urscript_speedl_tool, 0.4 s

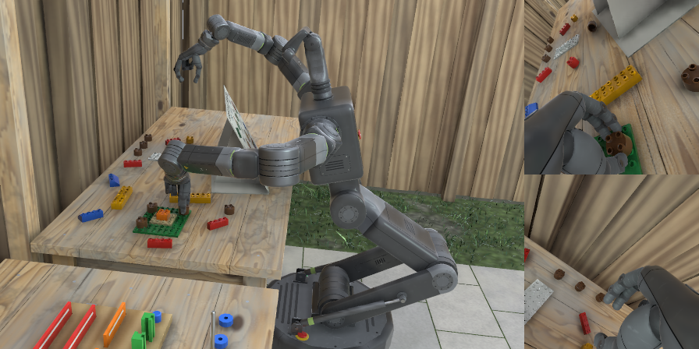R -250 436 1952, 0 100 0, -99 0 11, 38, tips 15 20 124, 24 73 125, 6 73 125, -10 40 66, -22 39 60. L -189 690 1390, 2 100 0, 9 0 -100, 24, tips 15 -27 124, 24 -66 125, 5 -65 125, -10 -43 56, -22 -42 51. Base. Camera 724, 2 38 92, 100 -6 0

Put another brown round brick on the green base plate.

speedl(in_tool([0.000, -0.001, 0.000, 0.00, 0.00, 0.00]), a=5) # right
rq_move(155) # right
set_thumb([0.000, 0.000, 0.000]) # right
set_index([0.000, 0.000, 0.000]) # right
set_middle([0.000, 0.000, 0.000]) # right
set_ring([0.000, 0.000, 0.000]) # right
set_little([0.000, 0.000, 0.000]) # right
speedl(in_tool([0.001, -0.001, 0.025, 0.00, 0.00, 0.00]), a=5) # left
rq_move(232) # left
set_thumb([0.000, 0.000, 0.000]) # left
set_index([0.000, 0.000, 0.000]) # left
set_middle([0.000, 0.000, 0.000]) # left
set_ring([0.000, 0.000, 0.000]) # left
set_little([0.000, 0.000, 0.000]) # left
set_base([0.000, 0.000, 0.000])
